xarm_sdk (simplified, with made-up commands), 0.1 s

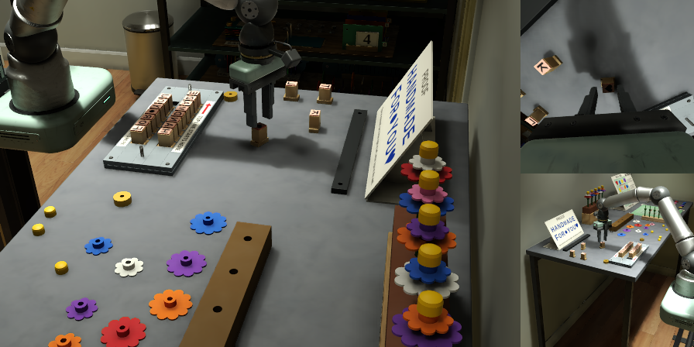R 623 -173 59, 0 0 -100, -45 -89 0, 36. Base. Camera 927 -1307 668, -22 82 -53, 97 24 -3
arm.set_servo_cartesian([623.5, -173.1, 58.5, 179.8, -0.1, -26.8])
arm.set_gripper_position(279)
base.move(0.0, 0.0, 0.0)

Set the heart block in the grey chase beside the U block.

arm.set_servo_cartesian([623.1, -174.1, 48.5, 180.3, -0.1, -26.3])
